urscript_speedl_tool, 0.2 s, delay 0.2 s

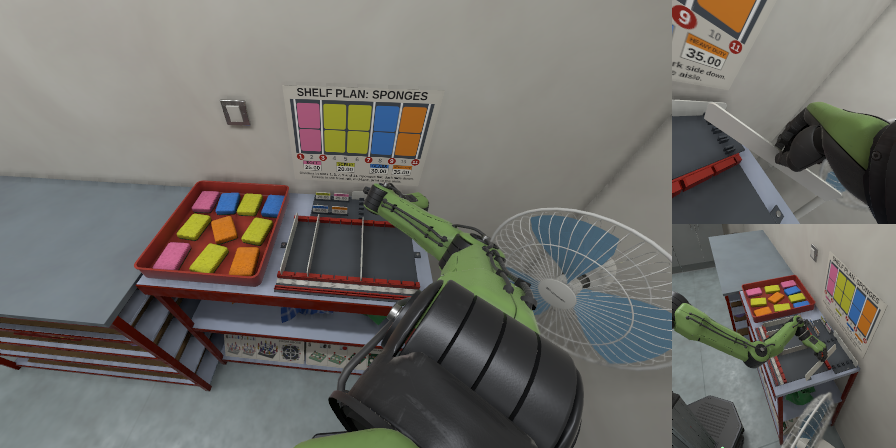R 260 603 621, 32 94 14, 85 -35 40, 0, tips 15 40 124, 24 54 125, 7 53 125, -10 43 56. Base. Head -49 46. Camera 716, 0 72 70, 100 0 0

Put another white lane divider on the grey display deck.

speedl(in_tool([-0.036, -0.135, 0.006, 0.33, -0.21, 0.57]), a=5)
rq_move(255)
set_thumb([0.000, 0.000, 0.000])
set_index([0.000, 0.000, 0.000])
set_middle([0.000, 0.000, 0.000])
set_ring([0.000, 0.000, 0.000])
set_base([0.000, 0.000, 0.00])
set_head([0.00, 0.00])
